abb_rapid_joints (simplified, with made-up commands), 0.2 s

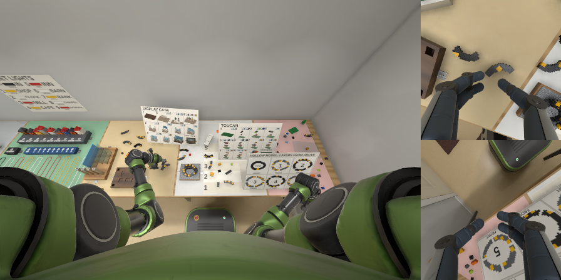R joints 51 -15 106 -38 -80 -105, 223 -499 132, 0 0 -100, 54 84 0, 23, tips 0 -21 146, 12 19 147, -12 19 147. L joints 31 1 80 41 -86 75, 453 355 76, 8 3 -100, 37 -93 1, 23, tips 0 21 146, 12 -20 146, -12 -19 147. Torso joints 816. Base. Head 0 59. Camera 100 0 1006, 51 0 -86, 0 -100 0
T_ROB_R: MoveAbsJ [50.7,-14.8,106.0,-38.4,-79.6,-104.9], v10, fine, tool0;
T_ROB_R: g_MoveTo 22.7;
T_ROB_R: Set_thumb [0.0,-20.6,145.8];
T_ROB_R: Set_index [11.5,19.0,146.7];
T_ROB_R: Set_middle [-11.5,19.3,146.8];
T_ROB_L: MoveAbsJ [30.7,1.5,80.4,40.6,-85.9,75.0], v10, fine, tool0;
T_ROB_L: g_MoveTo 22.9;
T_ROB_L: Set_thumb [0.0,20.7,145.7];
T_ROB_L: Set_index [11.5,-19.6,146.4];
T_ROB_L: Set_middle [-11.5,-19.1,146.8];
Set_torso [816.3];
Set_base [0.0,0.0,0.0];
Set_head [0.0,59.0];

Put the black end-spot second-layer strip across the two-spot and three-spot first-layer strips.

T_ROB_R: g_MoveTo 22.8;
T_ROB_R: Set_thumb [0.0,-20.9,145.8];
T_ROB_R: Set_index [11.5,19.4,147.0];
T_ROB_R: Set_middle [-11.5,19.7,147.3];
T_ROB_L: MoveAbsJ [33.7,0.8,81.2,41.0,-73.0,93.5], v150, fine, tool0;
T_ROB_L: g_MoveTo 22.6;
T_ROB_L: Set_thumb [0.0,20.3,145.7];
T_ROB_L: Set_index [11.5,-19.5,146.8];
T_ROB_L: Set_middle [-11.5,-19.3,146.7];
